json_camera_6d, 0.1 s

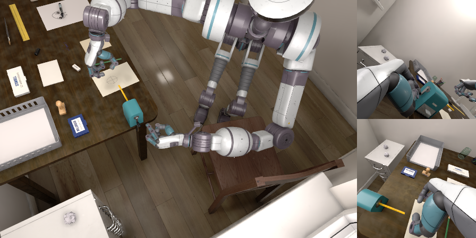R -324 -219 1195, 40 46 79, -83 54 11, 19, tips 24 30 133, 25 86 135, 9 54 93. L -134 35 1187, -74 -55 39, 67 -56 48, 0, tips 29 -54 100, 26 -60 154, 8 -54 93. Camera 1147, 10 -46 -88
{"right": {"position": [-0.324, -0.219, 1.195], "rotation": [0.377, 0.705, -0.601, -0.834, 0.540, 0.111], "gripper": 0.019, "thumb": [0.024, 0.030, 0.133], "index": [0.025, 0.086, 0.135], "middle": [0.009, 0.054, 0.093]}, "left": {"position": [-0.134, 0.035, 1.187], "rotation": [0.039, -0.620, -0.784, 0.671, -0.565, 0.480], "gripper": 0.000, "thumb": [0.029, -0.054, 0.100], "index": [0.026, -0.060, 0.154], "middle": [0.008, -0.054, 0.093]}}

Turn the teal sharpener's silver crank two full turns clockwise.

{"right": {"position": [-0.324, -0.218, 1.195], "rotation": [0.377, 0.705, -0.601, -0.834, 0.541, 0.111], "gripper": 0.019, "thumb": [0.024, 0.030, 0.133], "index": [0.025, 0.086, 0.135], "middle": [0.009, 0.054, 0.093]}, "left": {"position": [-0.143, 0.025, 1.194], "rotation": [0.041, -0.616, -0.787, 0.675, -0.564, 0.476], "gripper": 0.000, "thumb": [0.029, -0.055, 0.100], "index": [0.026, -0.059, 0.154], "middle": [0.008, -0.054, 0.094]}}
